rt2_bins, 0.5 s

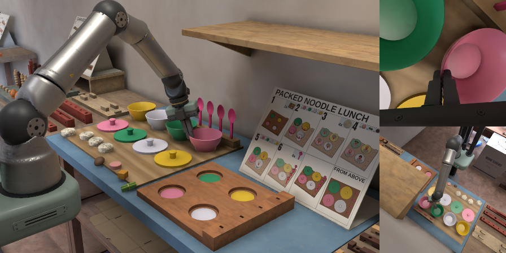R 649 120 60, 18 -20 -96, 62 -74 27, 2. Base. Camera -238 -1023 650, 57 74 -36, 79 -62 -2

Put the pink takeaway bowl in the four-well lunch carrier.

0 122 124 146 128 129 126 255 128 128 128
